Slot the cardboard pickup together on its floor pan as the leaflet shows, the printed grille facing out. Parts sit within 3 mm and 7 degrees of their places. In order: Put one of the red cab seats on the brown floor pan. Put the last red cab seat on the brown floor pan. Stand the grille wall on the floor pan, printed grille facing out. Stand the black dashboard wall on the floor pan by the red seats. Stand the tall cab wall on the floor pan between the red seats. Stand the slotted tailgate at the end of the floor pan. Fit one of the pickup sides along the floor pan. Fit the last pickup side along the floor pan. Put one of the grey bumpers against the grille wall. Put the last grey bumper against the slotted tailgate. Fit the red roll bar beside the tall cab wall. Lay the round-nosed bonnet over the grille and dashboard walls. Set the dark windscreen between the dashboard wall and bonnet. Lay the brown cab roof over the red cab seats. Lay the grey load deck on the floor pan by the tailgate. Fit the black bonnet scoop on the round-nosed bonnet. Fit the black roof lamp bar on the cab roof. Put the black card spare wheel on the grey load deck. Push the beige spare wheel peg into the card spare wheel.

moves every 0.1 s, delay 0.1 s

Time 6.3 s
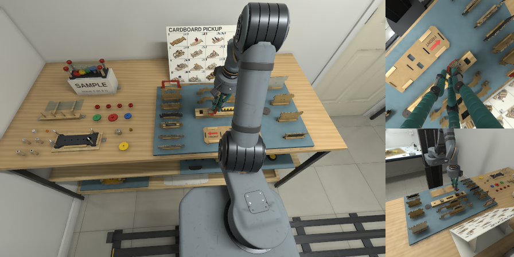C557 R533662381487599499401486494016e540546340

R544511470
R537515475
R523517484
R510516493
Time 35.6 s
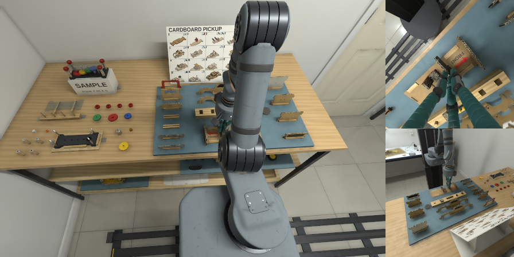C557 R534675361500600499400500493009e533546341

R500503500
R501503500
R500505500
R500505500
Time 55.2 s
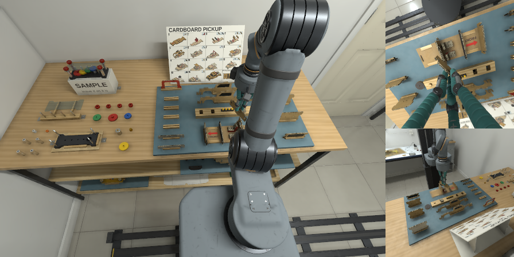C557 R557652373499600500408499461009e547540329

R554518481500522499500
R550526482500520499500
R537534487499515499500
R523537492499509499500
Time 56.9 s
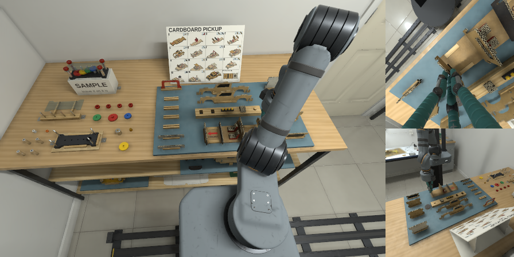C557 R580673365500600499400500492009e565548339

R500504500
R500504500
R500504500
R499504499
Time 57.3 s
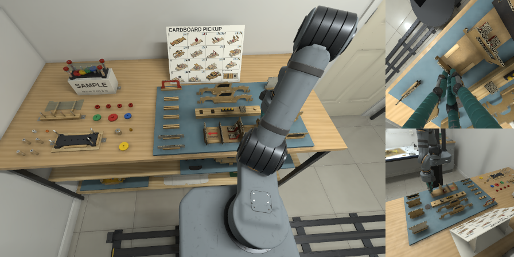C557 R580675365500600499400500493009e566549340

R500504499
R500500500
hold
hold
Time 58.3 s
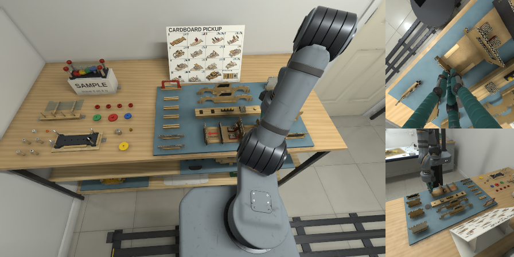C557 R580674365500600499400500493009e566549340

hold
R500500500
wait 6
R500501500
R500503500
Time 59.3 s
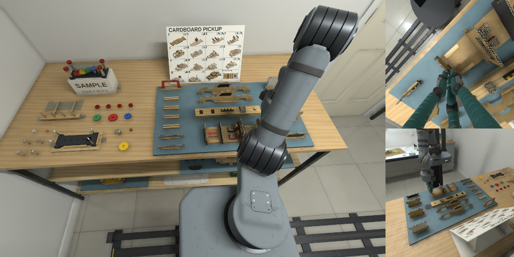C557 R580674365500600499400500493009e566549340

R500504500
R500504500
R500504500
R500506500
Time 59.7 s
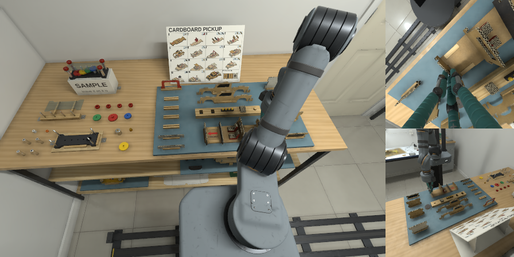C557 R580675365500600499400500493009e566550341

R500505500
hold
R500500500
hold
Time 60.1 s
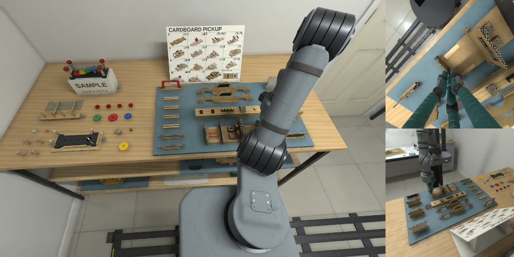C557 R580676365500600499400500493009e567550341

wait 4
R500500500500500500511
hold
hold
hold
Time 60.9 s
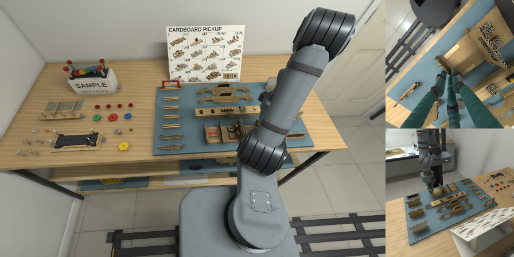C557 R580676365500600499400500493020e567550341

hold
hold
R500496500
R500491500
R500486500
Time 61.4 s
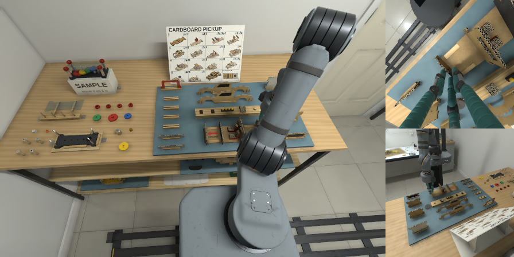C557 R580675365500600499400500493020e566549340

R499484501500501500508
R494484509500508500500
R488484518500515500500
R482486524500521500500
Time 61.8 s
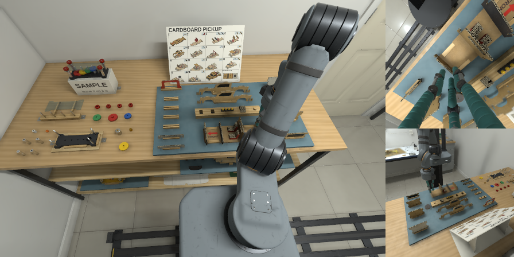C557 R578667369500600499400500505028e561546337

R480488527500525500500
R479489528500527501500
R479490529500527501500
R479492529500526500500
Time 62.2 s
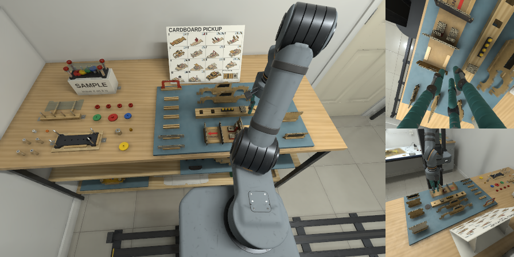C557 R569662381500600499410500543028e554548342

R478493529501526500500
R478493529501526500500
R479493528500526500500
R479493529500527500500
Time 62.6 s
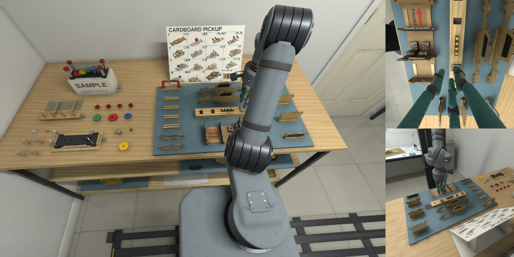C557 R559659394500600498434501575028e547552348

R479494529501527500500
R479495528501526500500
R480496528501526500500
R481499527501524500500
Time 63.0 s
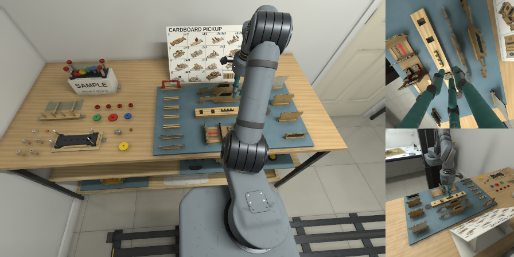C557 R550657406500600499470501595028e541558354

R483502523501521500500
R488506515501514500500
R494508509500508500500
R498506504
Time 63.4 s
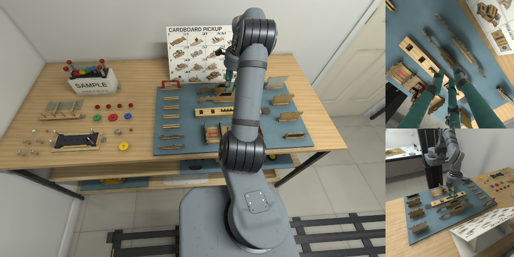C557 R545659413500600498492502600028e538564360

R500503501501501500500
hold
hold
hold
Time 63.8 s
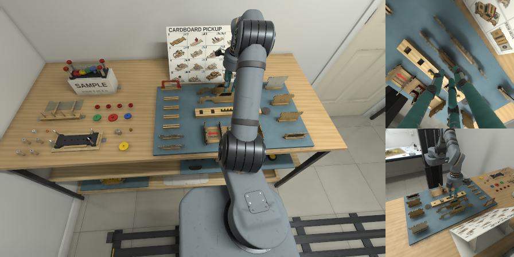C557 R545659414500600499493501600028e538564360

hold
hold
hold
R501505500
R501511501
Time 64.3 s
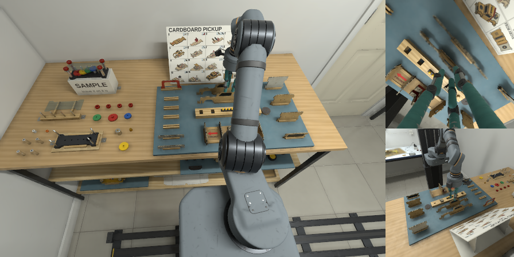C557 R545660414500600499493501600028e538564360

R501515501
R500515501
R500514501
R500511502
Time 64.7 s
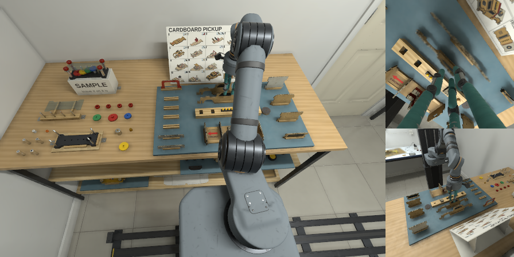C557 R545666414500600499493501600028e538567362

R500507501
hold
hold
R500499500500500500480
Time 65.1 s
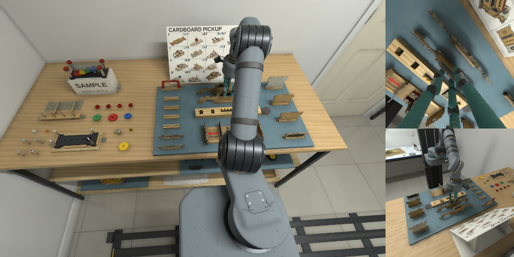C557 R545669414500600499493501600028e538568362

hold
hold
hold
hold
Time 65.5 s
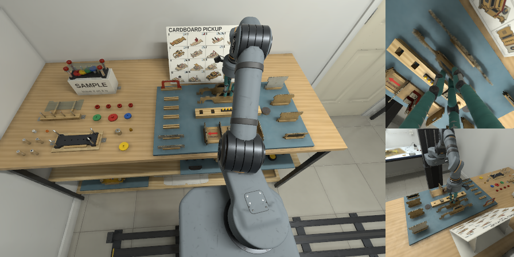C557 R545668414500600499493501600012e538568362

hold
hold
R500500500500500500497
hold
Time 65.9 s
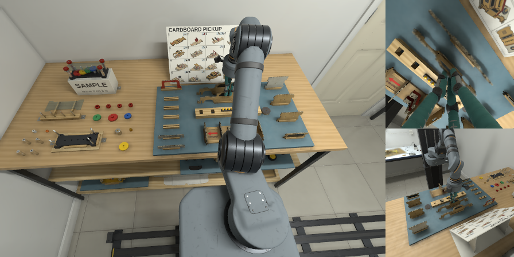C557 R545668414500600499493501600010e538568362

hold
hold
hold
R500496500
R500491500
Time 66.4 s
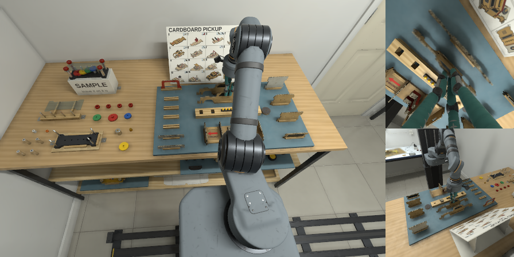C557 R545668414500600499493501600010e538568362

R500487500
R500485498
R501481487
R502478473
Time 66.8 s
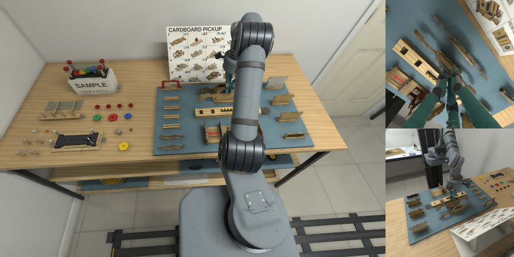C557 R545661412500600499493501600010e538563358

R503475460
R503475450499500500500
R504476445
R504478444
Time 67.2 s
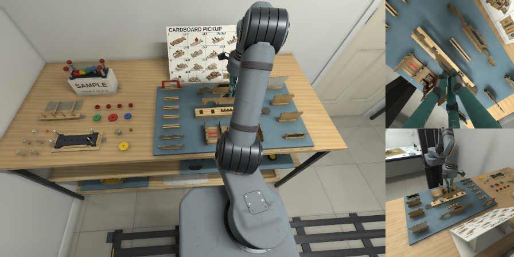C557 R547650392500600500493500600010e537548341

R504480443
R504481443
R505482442
R505485443
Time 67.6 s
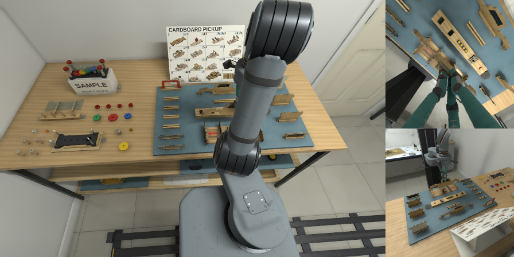C557 R548642367500600500493500600010e533537318

R504493448
R503503457
R502517475
R502528491
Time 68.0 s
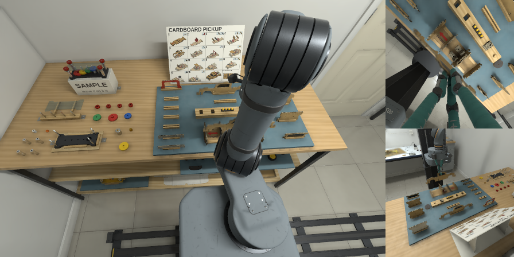C557 R550643349500600500493500600010e531535305

R501530499
R500527500
R500520499e502503517
R500512500e499503511
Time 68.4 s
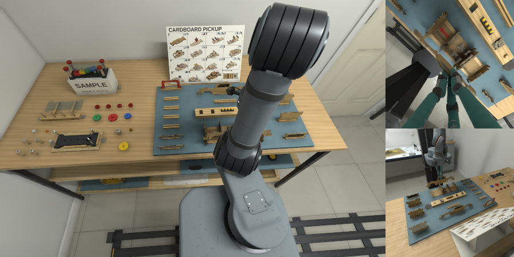C557 R550655349500600498493502600010e533537314

R500505500
hold
R501500500
hold
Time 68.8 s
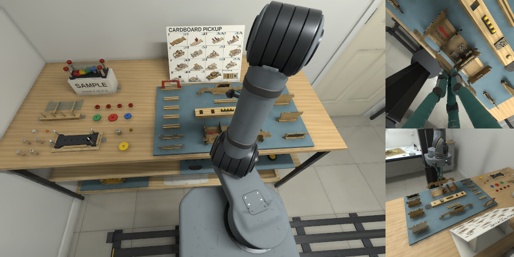C557 R550656349500600499493501600010e533537315

hold
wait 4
R499501501
R497501502
R497502503
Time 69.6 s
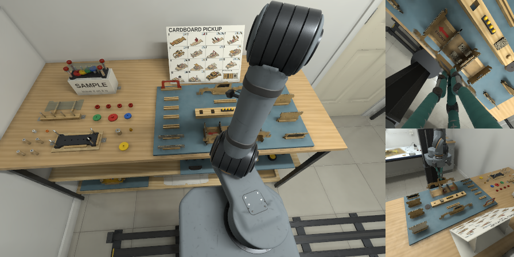C557 R549656349500600499493501600010e533537316

R499504502
R500505501e497502504
R500505500e496503503
R499505500e498502503
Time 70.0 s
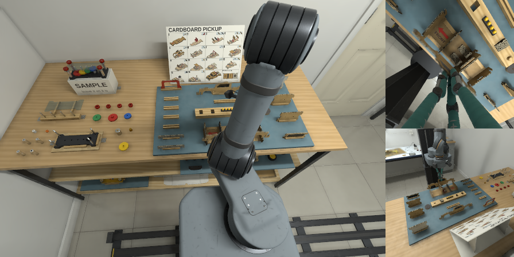C557 R549658350500600499493501600010e533538318

R500505500e499502504
R501506500
R501506500
R500505500
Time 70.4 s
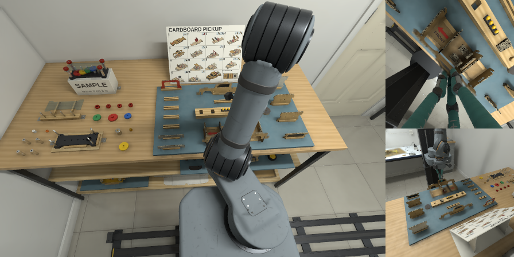C557 R549661350500600499493501600010e533539320

R500505500
R500505500e497503502
R500505500
R499505499
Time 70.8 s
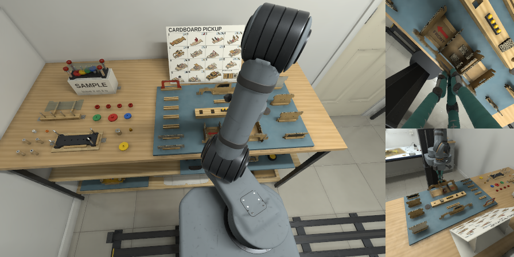C557 R549663350500600499493501600010e533541321

R500506500
R501506500
R500505500e497504501
R500505500
